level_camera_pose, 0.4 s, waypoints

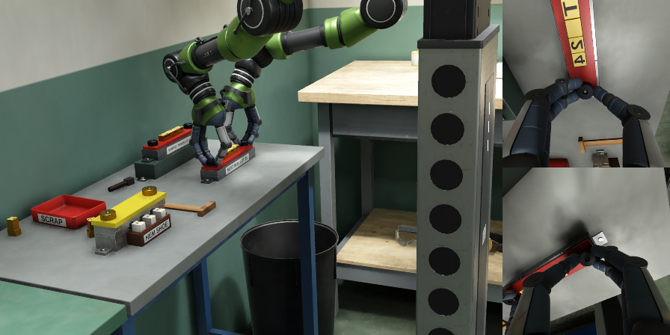R -51 468 1752, 2 100 0, 79 -2 61, 16, tips 0 -17 144, 12 15 146, -12 16 146. L -123 469 1593, 0 100 1, 78 1 -63, 16, tips 0 18 144, 12 -14 146, -12 -17 146. Base. Camera 519, -2 30 95, 100 6 0
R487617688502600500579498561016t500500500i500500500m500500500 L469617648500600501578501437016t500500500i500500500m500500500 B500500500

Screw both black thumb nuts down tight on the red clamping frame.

R487617688501600500599499516002t500503499i500498499m500498499 L469617648500600500541500409002t500497499i500502499m500503499
